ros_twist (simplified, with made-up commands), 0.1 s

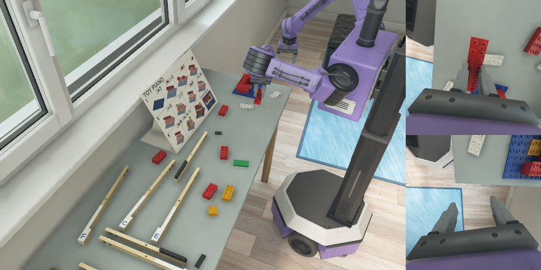R 425 -201 851, 0 0 -100, 91 41 0, 70. L 427 79 819, 0 0 -100, 95 31 0, 24. Base. Camera -135 1353 1763, 43 -61 -66, -82 -57 -1

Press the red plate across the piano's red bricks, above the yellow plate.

right_twist: {linear: {x: 0.000, y: 0.000, z: 0.000}, angular: {x: 0.00, y: 0.00, z: 0.00}}
right_gripper: {position: 0.070}
left_twist: {linear: {x: 0.000, y: 0.000, z: 0.000}, angular: {x: 0.00, y: 0.00, z: 0.00}}
left_gripper: {position: 0.000}
cmd_vel: {linear: {x: -0.001, y: 0.000}, angular: {z: -0.07}}
